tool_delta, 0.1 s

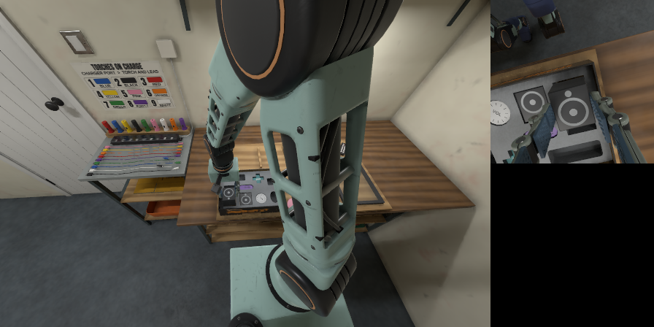R -68 589 323, 1 100 0, -100 1 -7, 51. Base. Camera 724, 0 78 63, 100 0 0

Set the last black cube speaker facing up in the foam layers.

R500500504500500500492 B500500500
